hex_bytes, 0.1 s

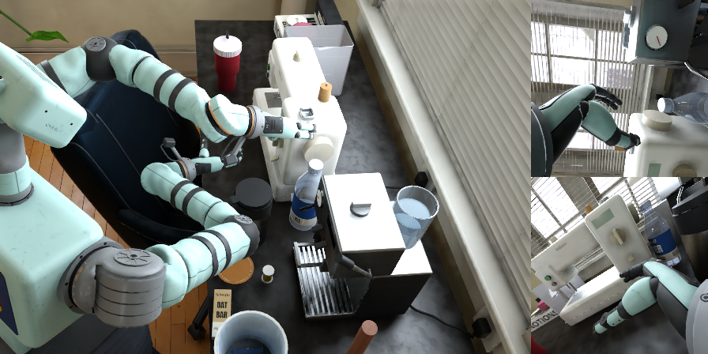R -37 963 903, 29 19 94, 95 0 -30, 81, tips 13 -10 103, 18 89 104, 3 90 105. L 124 760 759, 41 72 56, -91 35 21, 59, tips 13 -3 104, 17 -75 105, 4 -75 105. Camera 1082, 6 77 64, 100 -8 0

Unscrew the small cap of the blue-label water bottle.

8008008008008008000008008008008008008008008008008597DD8367E57F88F04BB800800800800800800800800800
